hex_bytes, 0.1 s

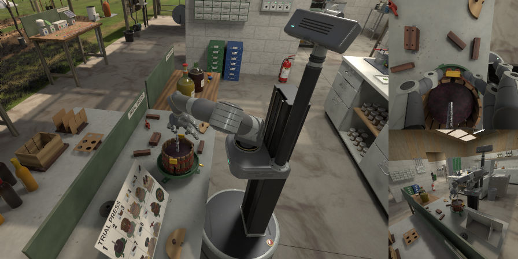R -68 812 1039, 4 94 33, 99 1 -13, 46, tips 0 -36 175, 30 98 175, 0 33 178, -30 99 174. Base. Camera 1790, 1 61 79, 100 -1 0

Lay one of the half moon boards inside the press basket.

8C581385589A7BF723A5480080080080080080080080080080081F7E2800800800
